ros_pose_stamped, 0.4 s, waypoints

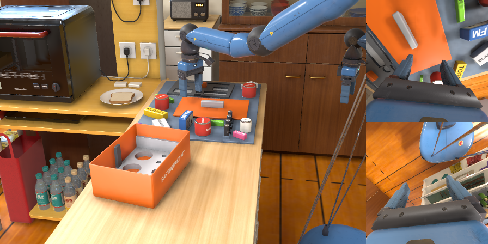R 145 -218 61, 0 0 -100, 0 100 0, 94. L 673 74 92, 0 0 -100, 27 96 0, 70. Base. Camera -135 1486 707, 47 -78 -42, -86 -50 -3
right_pose: {position: {x: 0.1447, y: -0.2176, z: 0.0606}, orientation: {x: 0.000, y: 1.000, z: -0.002, w: 0.001}}
right_gripper: {position: 0.0940}
left_pose: {position: {x: 0.6727, y: 0.0742, z: 0.0919}, orientation: {x: 0.138, y: 0.990, z: -0.002, w: 0.000}}
left_gripper: {position: 0.0700}
base: {forward: 0.0000, left: 0.0000, turn_left: 0.000}

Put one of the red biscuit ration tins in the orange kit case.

right_pose: {position: {x: 0.1452, y: -0.2176, z: 0.0605}, orientation: {x: 0.000, y: 1.000, z: -0.002, w: 0.000}}
left_pose: {position: {x: 0.6740, y: 0.0744, z: 0.0914}, orientation: {x: 0.138, y: 0.990, z: -0.002, w: 0.000}}
base: {forward: 0.0657, left: -0.0135, turn_left: 0.048}
